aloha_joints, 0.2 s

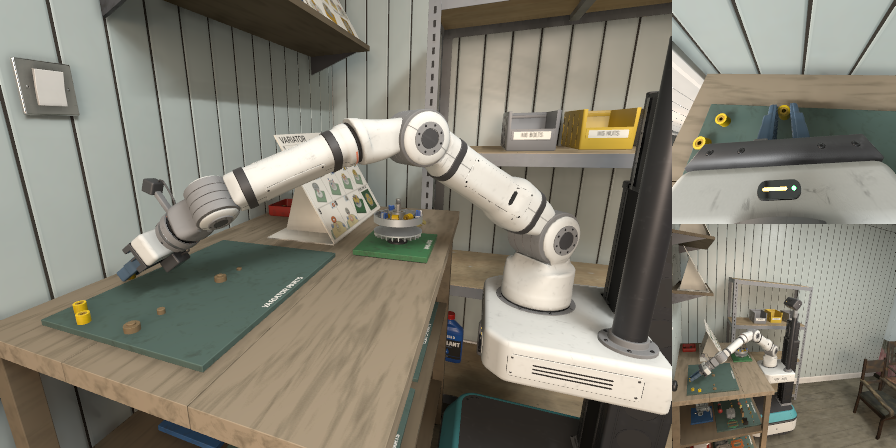R joints -40 51 58 -54 33 -110, 771 476 878, 81 11 -58, 13 -99 0, 17. Torso joints 305. Base. Camera 199 888 1117, 37 -89 -26, -93 -38 -2
[-0.705, 0.894, 1.019, -0.950, 0.573, -1.916, 0.16, 0.305, 0.000, 0.000, 0.000]

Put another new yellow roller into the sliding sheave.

[-0.697, 0.827, 1.054, -0.807, 0.595, -2.018, 0.13, 0.306, 0.000, 0.000, 0.000]
